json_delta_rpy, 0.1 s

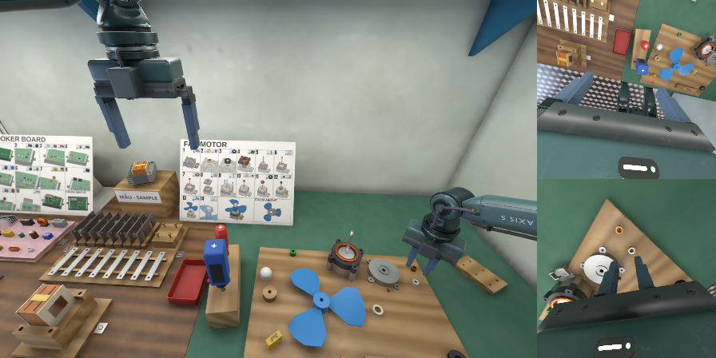R 510 -368 78, 0 -1 -100, -63 -77 1, 28. L 459 205 440, 0 0 -100, 0 -100 0, 110. Base. Camera 118 4 588, 84 4 -54, 5 -100 0

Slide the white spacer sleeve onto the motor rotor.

{"right": {"position": {"x": -0.6, "y": -2.0, "z": -8.8}}}
